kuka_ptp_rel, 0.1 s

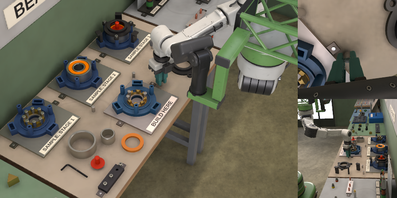R joints 71 91 -111 128 77 -73 -96, 734 -123 19, 0 0 -100, -42 -91 0, 14. Torso joints 404. Base. Camera 91 1066 1364, 35 -59 -73, -86 -51 0

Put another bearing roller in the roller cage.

PTP_REL {A1 -0.01, A2 0.01, A3 0.05, A4 -0.05, A5 0.08, A6 -0.02, A7 -0.06}
GRIP(8.9)
